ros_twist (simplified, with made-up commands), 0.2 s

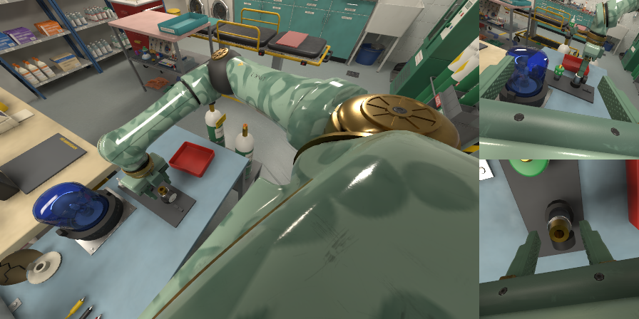R 433 -68 89, -1 0 -100, 17 -98 0, 52. L 426 266 238, 41 -91 -7, -91 -42 4, 110. Base. Camera 90 -56 572, 36 -45 -82, -78 -63 0

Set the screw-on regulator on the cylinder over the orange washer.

right_twist: {linear: {x: 0.000, y: -0.002, z: -0.115}, angular: {x: 0.00, y: 0.00, z: 0.00}}
right_gripper: {position: 0.051}
left_twist: {linear: {x: 0.000, y: 0.000, z: 0.000}, angular: {x: 0.00, y: 0.00, z: 0.00}}
left_gripper: {position: 0.110}
cmd_vel: {linear: {x: 0.000, y: 0.000}, angular: {z: 0.00}}
